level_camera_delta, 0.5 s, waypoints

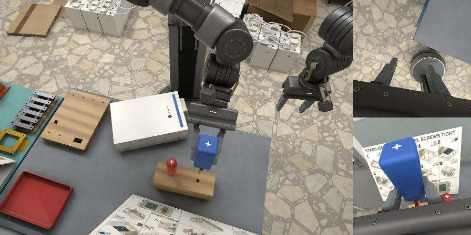R 66 512 194, -19 47 -86, -98 -1 21, 42. L 364 613 399, 0 100 0, -99 0 12, 60. Base. Camera 794, 0 86 51, 100 0 0

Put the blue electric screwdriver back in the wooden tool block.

R503561502500500500490 L500500501 B500500500
